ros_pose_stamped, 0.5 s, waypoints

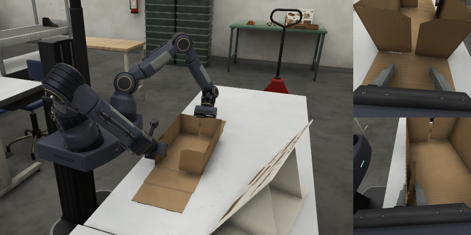R 385 -70 56, -7 81 -58, 100 9 0, 13. L 446 270 17, 11 -82 -56, -99 -13 0, 80. Base. Camera 879 -1022 684, -37 83 -41, 91 41 1
right_pose: {position: {x: 0.3851, y: -0.0701, z: 0.0559}, orientation: {x: -0.598, y: -0.656, z: -0.312, w: 0.339}}
right_gripper: {position: 0.0126}
left_pose: {position: {x: 0.4456, y: 0.2698, z: 0.0166}, orientation: {x: 0.665, y: -0.582, z: 0.352, w: 0.308}}
left_gripper: {position: 0.0802}
base: {forward: 0.0000, left: 0.0000, turn_left: 0.000}

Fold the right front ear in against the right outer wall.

right_pose: {position: {x: 0.3969, y: -0.1541, z: 0.1104}, orientation: {x: -0.622, y: -0.641, z: -0.304, w: 0.332}}
right_gripper: {position: 0.0406}
left_pose: {position: {x: 0.4438, y: 0.2831, z: 0.0233}, orientation: {x: 0.692, y: -0.566, z: 0.337, w: 0.296}}
